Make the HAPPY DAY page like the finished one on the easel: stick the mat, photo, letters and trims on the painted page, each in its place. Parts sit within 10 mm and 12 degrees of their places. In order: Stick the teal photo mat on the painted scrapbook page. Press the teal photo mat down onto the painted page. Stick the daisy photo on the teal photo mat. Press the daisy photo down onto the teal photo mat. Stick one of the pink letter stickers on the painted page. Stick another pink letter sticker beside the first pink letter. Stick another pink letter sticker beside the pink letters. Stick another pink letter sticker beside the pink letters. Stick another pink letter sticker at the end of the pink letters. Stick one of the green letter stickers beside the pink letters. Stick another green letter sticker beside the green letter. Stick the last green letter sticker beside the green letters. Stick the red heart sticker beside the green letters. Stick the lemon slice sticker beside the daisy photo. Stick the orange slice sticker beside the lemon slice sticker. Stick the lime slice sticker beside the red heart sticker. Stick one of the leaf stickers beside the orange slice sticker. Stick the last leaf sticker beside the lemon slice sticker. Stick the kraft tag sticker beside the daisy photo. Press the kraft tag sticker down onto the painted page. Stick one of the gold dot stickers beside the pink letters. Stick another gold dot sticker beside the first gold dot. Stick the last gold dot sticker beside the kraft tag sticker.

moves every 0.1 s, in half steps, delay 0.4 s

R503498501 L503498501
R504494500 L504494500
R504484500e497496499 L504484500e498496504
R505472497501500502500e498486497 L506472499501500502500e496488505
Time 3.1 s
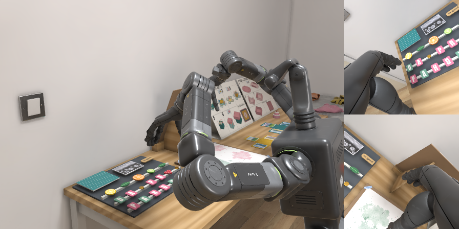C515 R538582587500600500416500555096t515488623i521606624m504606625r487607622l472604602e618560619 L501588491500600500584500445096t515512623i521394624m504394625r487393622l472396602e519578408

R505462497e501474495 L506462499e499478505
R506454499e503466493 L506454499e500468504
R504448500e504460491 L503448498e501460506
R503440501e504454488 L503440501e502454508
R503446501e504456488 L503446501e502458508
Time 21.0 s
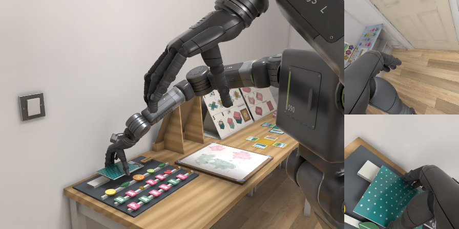C515 R455634547500600501421499561096t516490624i521603625m504603625r487603622l472598605e537548571 L510527376500600500599500513096t515512623i521394624m504394625r487393622l472396602e574526331

R613498543e583476552
R612498546
R612498549
R611498552
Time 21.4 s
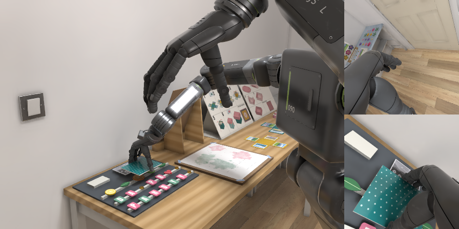C515 R478633554500600500421499561096t515489624i521603625m504603625r487603622l472598605e553545585 L510527376500600500599500513096t515512623i521394624m504394625r487393622l472396602e574526331

R607500552
R604500556
R604500559t501512503
R604500563
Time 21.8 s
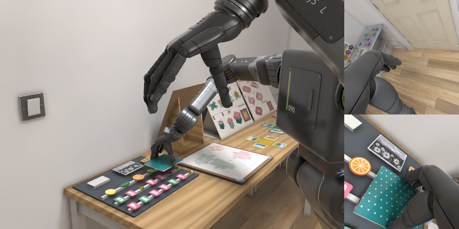C515 R500633564500600500421500561096t515489623i521603625m504603625r487603622l472598605e571540593 L510527376500600500599500513096t515512623i521394624m504394625r487393622l472396602e574527331

R601500565
R598500569e592458498
R596500573
R592500575
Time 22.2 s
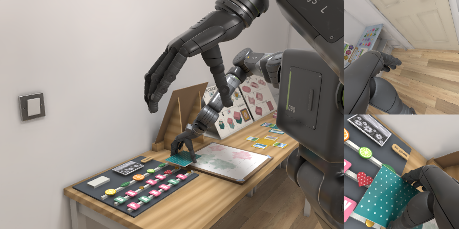C515 R521633575500600500421500561096t515489624i521603625m504603625r487603622l472598605e589532597 L510527376500600500599500513096t515512623i521394624m504394625r487393622l472396602e574527331

R590500579
R585502582
R582506584
R568512573
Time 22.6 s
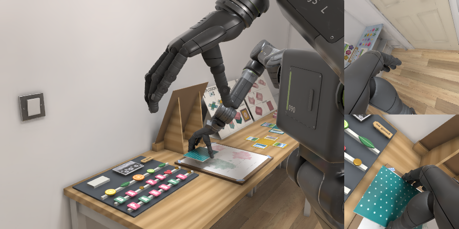C515 R540633589500600500421500561096t516489624i521603625m504603625r487603622l472598605e607524595 L510527376500600500599500513096t515512623i521394624m504394625r487393622l472396602e574527331

R554518561t499512503
R529520536
R510520517
R499512503
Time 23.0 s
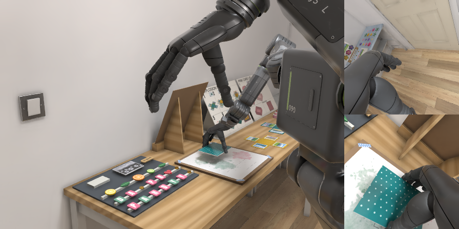C515 R558635607500600500421500561096t516489624i521603625m504603625r487603622l472598605e619521592 L511526376500600500599500513096t515512623i521394624m504394625r487393622l472396602e574527331

R497504499
hold
hold
hold
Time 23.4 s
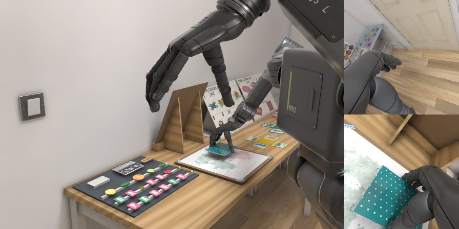C515 R562639612500600500421500561096t515489624i521603625m504603625r487603622l472598605e622525592 L511526376500600500599500513096t515512623i521394624m504394625r487393622l472396602e574527331

hold
R496498498
R495498496
Rt499511503
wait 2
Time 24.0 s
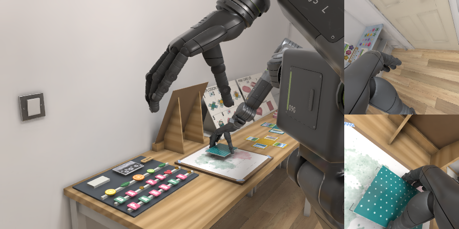C515 R562639612500600500421500561096t515489624i521603625m504603625r487603622l472598605e622525592 L511526376500600500599500513096t515512623i521394624m504394625r487393622l472396602e574527331

R497500499
R496504500
R494508501
R493508504
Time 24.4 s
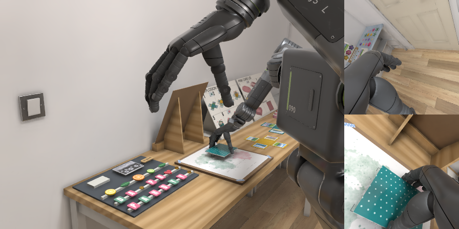C515 R562639612500600500421500561096t515489623i521603625m504603625r487603622l472598605e622525592 L511526376500600500599500513096t515512623i521394624m504394625r487393622l472396602e574527331

R494508501
R497508499
R499508498
R499508498
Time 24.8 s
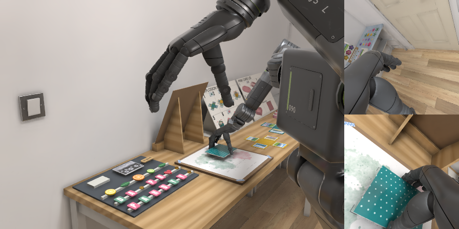C515 R561641612500600500421500561096t515489623i521603625m504603625r487603622l472598605e621526592 L511526376500600500599500513096t515512623i521394624m504394625r487393622l472396602e574527331

R499506498
R499506498
R497504499
R499506498
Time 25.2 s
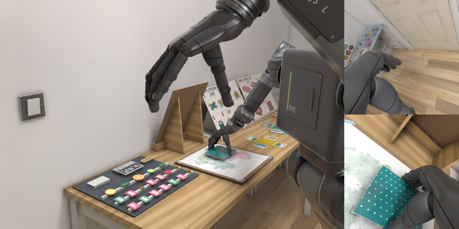C515 R561643612500600500421500561096t515489623i521603625m504603625r487603622l472598605e621528592 L511526376500600500599500513096t515512623i521394624m504394625r487393622l472396602e574527331

R499498498
hold
hold
hold
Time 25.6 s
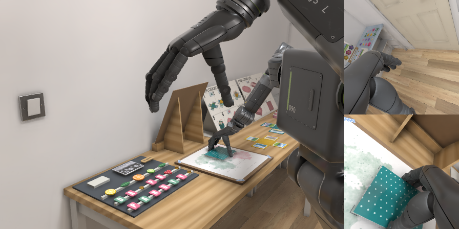C515 R561644612500600501421499561096t515489623i521603625m504602625r487602622l472598605e621529592 L511526376500600500599500513096t515512623i521394624m504394625r487393622l472396602e574527331

hold
hold
Rt500507502i499496501m500498501r500498500
Rt500502500i500499500m500499500r500499500
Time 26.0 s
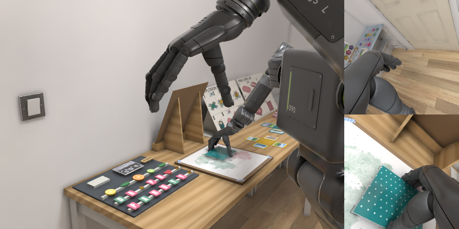C515 R561643612500600500421500561096t515489623i521603625m504603625r487602622l472598605e621529592 L511526376500600500599500513096t515512623i521394624m504394625r487393622l472396602e574527331

Rt500499500i500501500m500501500r500501500l500501500
Rt500499500i500502500m500502500r500502500l500501499
Rt500499500i500502500m500503500r500503500l500502499
Rt500498499i500502499m500503500r500503500l500503499
Rt500497499i500503499m500504499r500504500l500503498
Rl500503498
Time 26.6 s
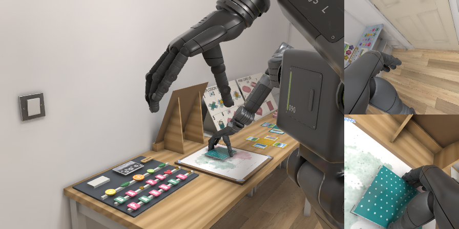C515 R561643612500600500421500561096t515487623i521604625m504603625r487603621l472599605e621529592 L511526376500600500599500513096t515512623i521394624m504394625r487393622l472396602e574527331

R499496498r500502499l500504498
R499492498t500501500l499505497
R499486498
R499482498l500502499
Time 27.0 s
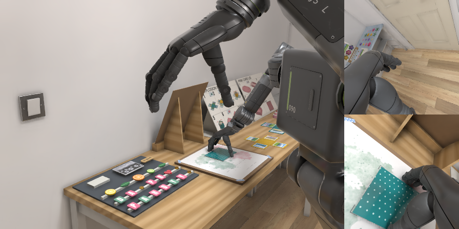C515 R561644612500600500421500561096t515485622i521607624m504607625r487607621l472600604e621529592 L511526376500600500599500513096t515512623i521394624m504394625r487393622l472396602e574527331

R499482498l500504498
R499488498
Rl500501499
hold
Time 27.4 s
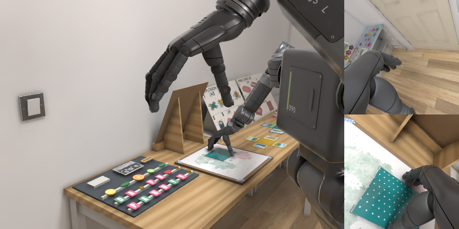C515 R561642612500600500421500561096t515485622i521608623m504608624r487609621l472603603e621527592 L511526376500600500599500513096t515512623i521394624m504394625r487393622l472396602e574527331

hold
hold
R515498486
R532498471
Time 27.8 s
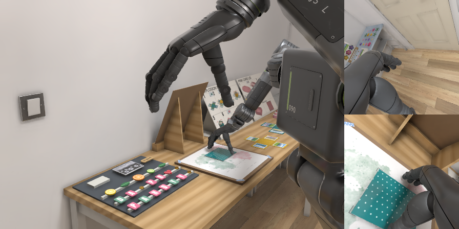C515 R561640612500600500421500561096t515485622i521608623m504608624r487609621l472606601e621526592 L511526376500600500599500513096t515512623i521394624m504394625r487393622l472396602e574527331

R544502461
R542504465
R528510476
R510512489
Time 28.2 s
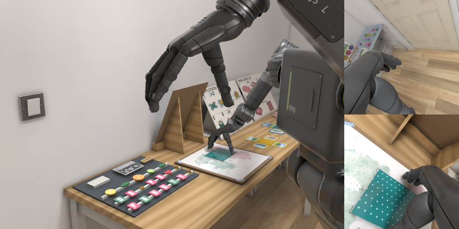C515 R563640611500600500421500561096t515486622i521608623m504608624r487609621l472606601e624526591 L510526376500600500599500513096t515512623i521394624m504394625r487393622l472396602e574527331

R499512498
R497510499
R497506499
hold
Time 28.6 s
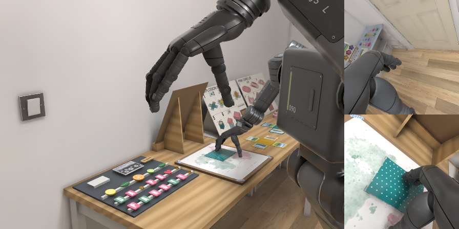C515 R570642605500600500421500561096t515485622i521608623m504608624r487609621l472606601e630528589 L511526376500600500599500513096t515512623i521394624m504394625r487393622l472396602e574527331

hold
Rm500501501
hold
R497500499t500505502i500494502m500497502r500495501l500497502
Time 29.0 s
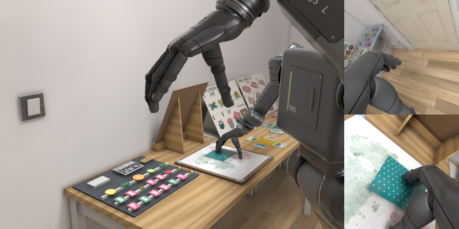C515 R570643605499600501421499562096t515485622i521608623m504608624r487609621l472606601e631529588 L511527375500600500599500513096t515512623i521394624m504394625r487393622l472396602e574527331

R497496499m500496501
R498490501m500495501
R499486498t500503501m500495500r500497500l500499501
R494476494m500497500
R486462488l500499501
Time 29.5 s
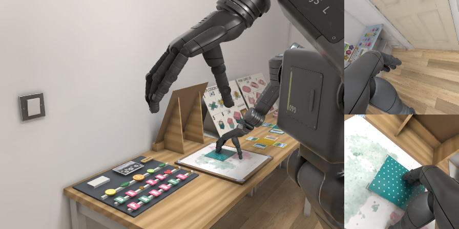C515 R570643605499600501421499562096t515488623i521603625m504607625r487605621l472604602e631529588 L511527375500600500599500513096t515512623i521394624m504394625r487393622l472396602e574527331

R464458472t500502500l500498501
R438464451
R418476435
R408484430
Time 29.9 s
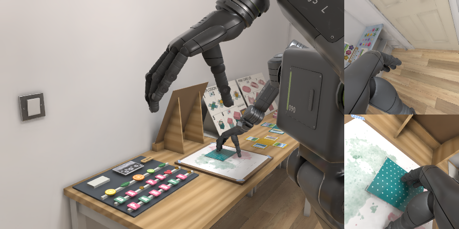C515 R569639605500600500421500561096t515491624i521602625m504602625r487602621l472603603e629524588 L511526376500600500599500513096t515512623i521394624m504394625r487393622l472396602e574527331

R402490431
R401494434
R400496437
R397496439
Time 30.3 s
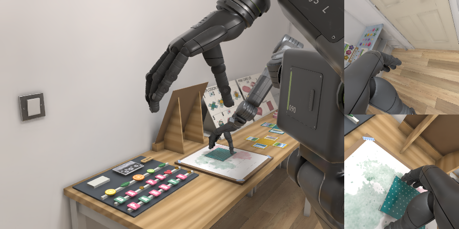C515 R555633594500600500421500561094t515493624i521602625m504602625r487602621l472601604e618521593 L511526376500600500599500513096t515512623i521394624m504394625r487393622l472396602e574527331

R393496443
R392496449
R388498451
R390498457
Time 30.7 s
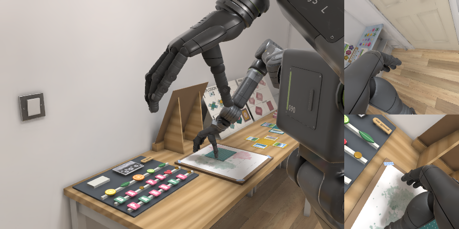C515 R535633581500600500421500561094t515493624i521602625m504602625r487602621l472601604e601528596 L511526376500600500599500513096t515512623i521394624m504394625r487393622l472396602e574527331

R388498463
R387498468
R387498475
R384498482
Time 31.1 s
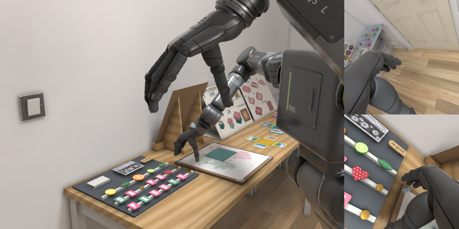C515 R514633572501600500421500561094t515493624i521602625m504602625r487602621l472601604e582536596 L510527376500600500599500513096t515512623i521394624m504394625r487393622l472396602e574527331

R381498488e414516463
R383500496e419512460
R384502505e425512457
R388504512e426520451
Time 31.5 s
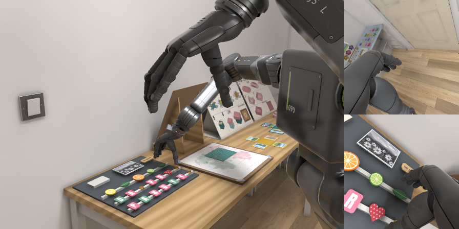C515 R491633567501600500421500561094t515493624i521602625m504602625r487602621l472601604e565542591 L510527376500600500599500513096t515512623i521394624m504394625r487393622l472396602e574527331

R402510515e436518452
R425516515
R453520512
R478518506
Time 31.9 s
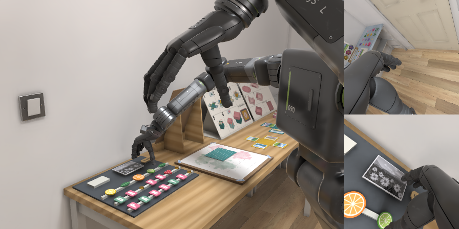C515 R468634567501600500421501561094t515493624i521602625m504602625r487602621l472601604e549545582 L510527376500600500599500513096t515512623i521394624m504394625r487393622l472396602e574527331

R497512502
R503506501
hold
hold
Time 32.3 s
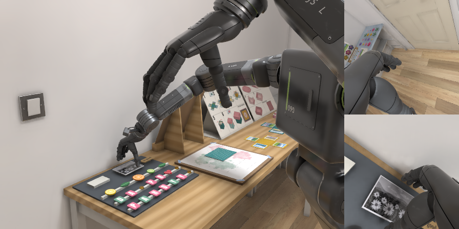C515 R456637570501600500421501561094t515493624i521602625m504602625r487602621l472601604e541548575 L510527376500600500599500513096t515512623i521394624m504394625r487393622l472396602e574527331

hold
hold
hold
R505496501
hold
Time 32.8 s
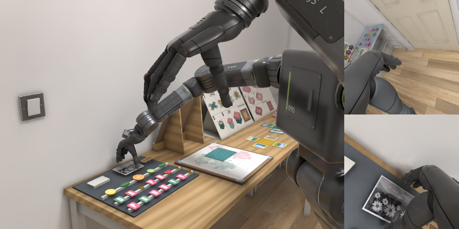C515 R456638570500600500421500561094t515493624i521602625m504602625r487602621l472601604e541549575 L510527376500600500599500513096t515512623i521394624m504394625r487393622l472396602e574527331

hold
hold
R501498497
R493498493498498501500 B498501497
R479498485498496501500 B496502493
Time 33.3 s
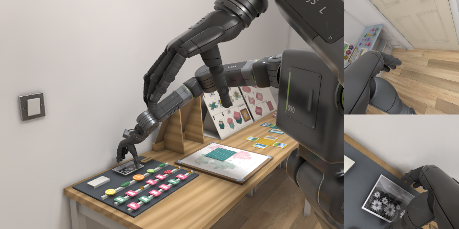C515 R457638570500600500421500561094t515493624i521602625m504602625r487602621l472601604e541549575 L510527376500600500599500513096t515512623i521394624m504394625r487393622l472396602e574527331

R467496476500494500500 B493503488
R456496466500494500500 B490503484
R451496462500492500500 B489504482
R449496463501492502500 B489504481
R451496466501494502500 B490504483
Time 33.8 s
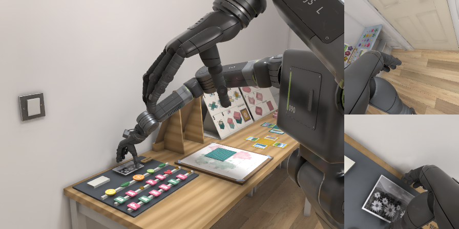C515 R457639570500600500421501561094t515493624i521602625m504602625r487602621l472601604e542550573 L510527377500600500599500511096t515512623i521394624m504394625r487393622l472396602e573527331

R459498471500494500500e466506460 B492503486
R471500480 B495502491
R485498491
hold
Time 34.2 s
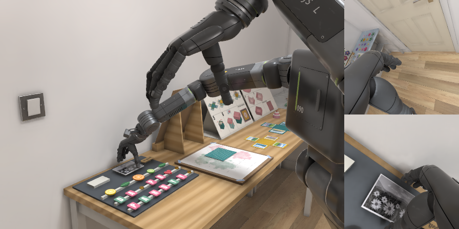C515 R458638570500600500421500562094t515493624i521602625m504602625r487602621l472601604e546552567 L511527381500600500600500506096t515512623i521394624m504394625r487393622l472396602e571527332

hold
hold
hold
hold
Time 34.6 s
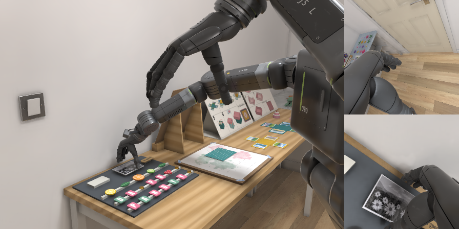C515 R457638569501600500421501561094t515493624i521602625m504602625r487602621l472601604e546553564 L511527382500600500600500504096t515512623i521394624m504394625r487393622l472396602e570527332

hold
hold
hold
R500508500t500507500i500495500m500495500r500494500l500501500
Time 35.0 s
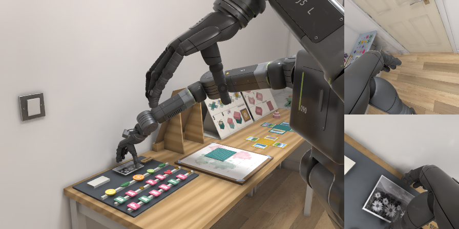C515 R457638570500600500421501561094t515493624i521602625m504602625r487602621l472601604e546553564 L511527382500600500600500504096t515512623i521394624m504394625r487393622l472396602e570527332

R501520502
R501526502t500506500i500496500m500495500r500494500
R501524502501498502500t500506500i500496500m500495500r500494500l500496502
R501514502t499507500i500496500m500495500r500494500l500496502
Rt500504500i500496500m500495500r500494500l500495502
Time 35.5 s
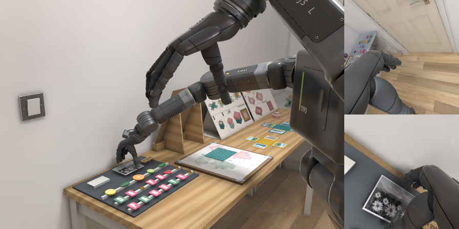C515 R456640570500600500421501561085t515498624i521597626m504598625r487597621l472602604e545554563 L511527382500600500600500504096t515512623i521394624m504394625r487393622l472396602e570527332

R501500502t500502500i500496500m500495500r500499500l500495502
Rt500506501i501500500m500499500r500499501l500495502
Rt500511501i500498500m500499500r500498501
Rt500517501i500497501m500499500
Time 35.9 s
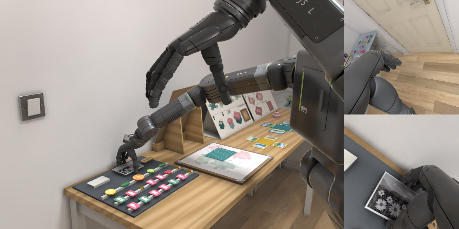C515 R456644570500600500420500561077t515501624i521593626m504593625r487592621l472596607e545556562 L511527382500600500600500504096t515512623i521394624m504394625r487393622l472396602e570527332

Ri500495500m500498500r500499500
Rt500515500i500495501m500497500
hold
hold
hold
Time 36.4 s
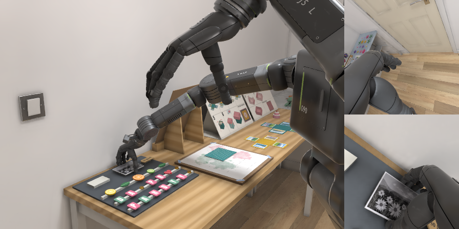C515 R456644570500600500420500561076t515502624i521593626m504593625r487593622l473590609e545556562 L511527382500600500600500504096t515512623i521394624m504394625r487393622l472396602e570527332

R501498502
R501492502
R503482501
R512466500
R528452497
R561452493
R590464490e563458572
R609478490e570466569
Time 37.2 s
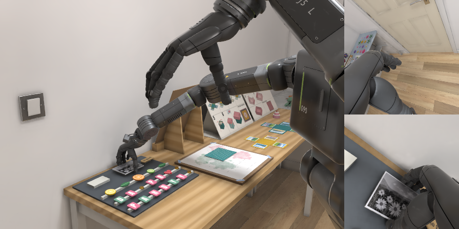C515 R456642570500600500421500561076t515503624i521593626m504594625r487593622l473590609e546554564 L510527382500600500600500504096t515512623i521394624m504394625r487393622l472396602e570527332

R614486491e576472564
R617492496e579480557
R618496501
R617498508
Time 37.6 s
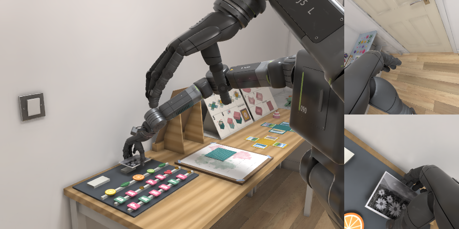C515 R469634569499600500421499561076t515503624i521594626m504594625r487594622l473590609e557547577 L511527382500600500600500504096t515512623i521394624m504394625r487393622l472396602e570527332

R618498513
R616498518
R615498524
R610498531
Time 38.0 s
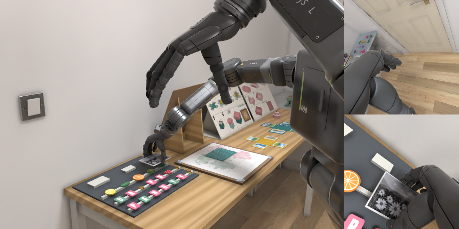C515 R491633568499600500421499561076t515503624i521594626m504594625r487594622l473590609e573543587 L511527382500600500600500504096t515512623i521394624m504394625r487393622l472396602e570527332

R607498538
R605500546
R602500552
R597500560e593468502
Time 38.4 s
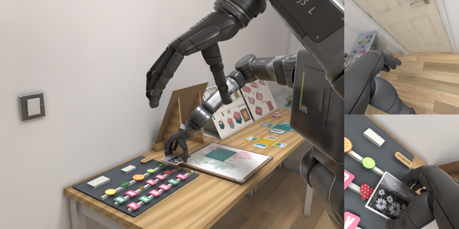C515 R514633572499600500421499561076t515503624i521594626m504594625r487594622l473590609e591539594 L511527382500600500600500504096t515512623i521394624m504394625r487393622l472396602e570527332

R592502566e590468497
R584502573e584474491
R579500580e573468489
R574504586e558472488
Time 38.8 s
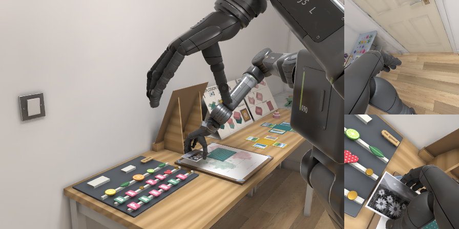C515 R537633584500600500421500561076t515503624i521594626m504594625r487594622l473590609e610533595 L511527382500600500600500505096t515512623i521394624m504394625r487393622l472396602e570527332

R569506589e547480488
R555512579502502499500
R539518560
R519520535
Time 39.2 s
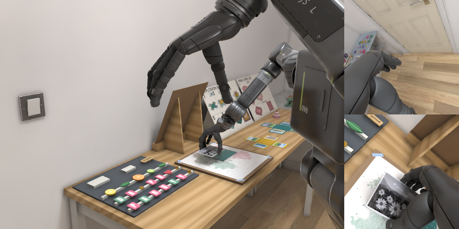C515 R551633597500600500420500561076t515503624i521594626m504594625r487594622l473590609e624527593 L511526382500600500600500504096t515512623i521394624m504394625r487393622l472396602e570527332

R508520516
hold
R499504498
hold
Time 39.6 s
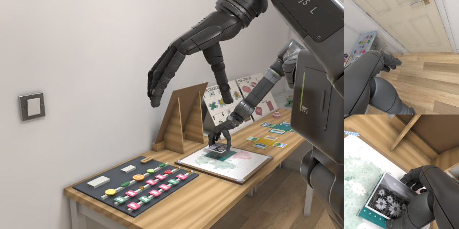C515 R561636611500600500421500561076t515503624i521594626m504594625r487594622l473590609e628527592 L511526382500600500600500504096t515512623i521394624m504394625r487393622l472396602e570527332

hold
hold
hold
hold
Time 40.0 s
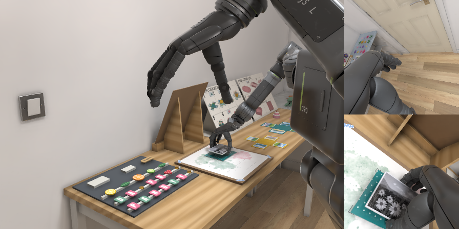C515 R562639612500600500421500561076t515503624i521594626m504594625r487594622l473590609e628528593 L511526382500600500600500504096t515512623i521394624m504394625r487393622l472396602e570527332

R496498498
hold
R496498498
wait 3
R499502498
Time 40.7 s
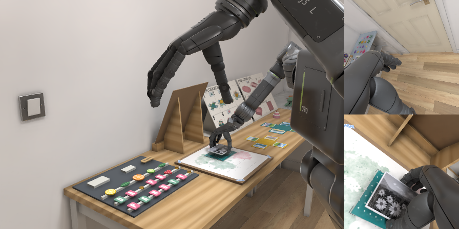C515 R561639612500600501421500561076t515503624i521594626m504594625r487594622l473590609e628528593 L511526382500600500600500504096t515512623i521394624m504394625r487393622l472396602e570527332

R501506497500498500500
R501508497
R501510497t499513500i499494500m501496500r501497500
R501510497
R499508498
R499506498
